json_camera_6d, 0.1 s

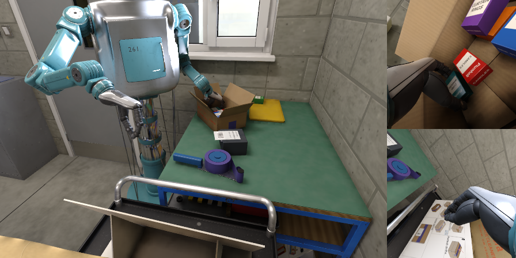R -176 13 630, 16 97 18, 93 -9 -35, 0, tips 15 41 124, 22 51 125, 5 50 125. L 132 -125 1336, -8 73 68, -93 20 -32, 82, tips 16 1 124, 21 -95 125, 4 -95 126. Base. Camera 1409, -3 -87 -49
{"right": {"position": [-0.176, 0.013, 0.630], "rotation": [0.320, -0.226, 0.920, 0.933, -0.090, -0.347], "gripper": 0.000, "thumb": [0.015, 0.041, 0.124], "index": [0.022, 0.051, 0.125], "middle": [0.005, 0.050, 0.125]}, "left": {"position": [0.132, -0.125, 1.336], "rotation": [0.372, 0.654, -0.658, -0.925, 0.203, -0.321], "gripper": 0.082, "thumb": [0.016, 0.001, 0.124], "index": [0.021, -0.095, 0.125], "middle": [0.004, -0.095, 0.126]}, "base": [0.000, 0.000, 0.000]}

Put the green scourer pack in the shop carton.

{"right": {"position": [-0.176, 0.013, 0.630], "rotation": [0.320, -0.226, 0.920, 0.933, -0.090, -0.347], "gripper": 0.000, "thumb": [0.015, 0.043, 0.124], "index": [0.021, 0.048, 0.124], "middle": [0.005, 0.049, 0.125]}, "left": {"position": [0.132, -0.158, 1.317], "rotation": [0.374, 0.653, -0.658, -0.925, 0.208, -0.318], "gripper": 0.081, "thumb": [0.016, 0.002, 0.124], "index": [0.021, -0.096, 0.125], "middle": [0.004, -0.095, 0.126]}, "base": [0.000, 0.000, 0.000]}
